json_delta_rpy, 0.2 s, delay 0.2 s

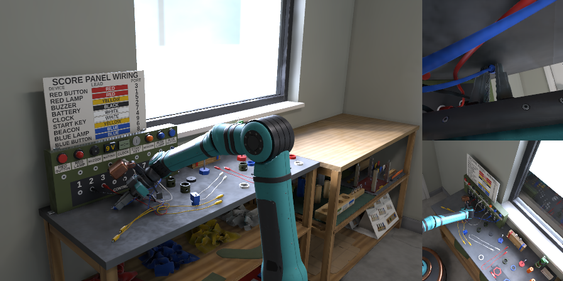R 718 226 867, 20 75 -63, -97 26 0, 11. Camera -524 739 1508, 76 -58 -28, -61 -80 1

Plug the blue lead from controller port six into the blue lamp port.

{"arm": {"position": {"x": -10.2, "y": -13.9, "z": 40.8}, "rotation": {"roll": 0.1, "pitch": -0.4, "yaw": -6.0}, "grip": 0.00}}
